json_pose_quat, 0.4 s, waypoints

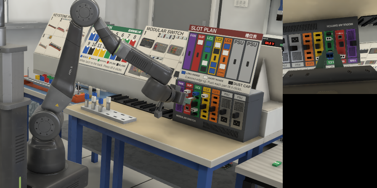R 488 -369 133, 92 -20 -34, 21 98 0, 18. Base. Camera -1108 -1046 574, 85 47 -24, 50 -86 7
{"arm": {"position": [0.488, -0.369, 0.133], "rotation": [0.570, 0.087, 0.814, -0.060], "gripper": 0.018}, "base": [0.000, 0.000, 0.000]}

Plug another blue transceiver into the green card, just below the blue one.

{"arm": {"position": [0.497, -0.372, 0.131], "rotation": [0.574, 0.086, 0.812, -0.061], "gripper": 0.000}}
